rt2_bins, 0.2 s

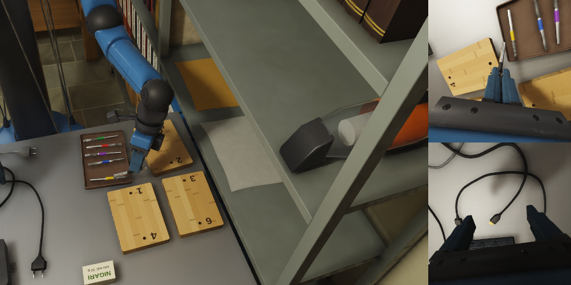R 558 -162 100, 0 0 -100, 0 100 0, 94. L 624 207 89, 13 -29 -95, -78 56 -28, 7. Camera 1306 -16 1035, -55 36 -76, 42 90 12

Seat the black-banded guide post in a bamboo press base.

0 128 128 128 128 128 128 0 147 140 134 145 111 111 254
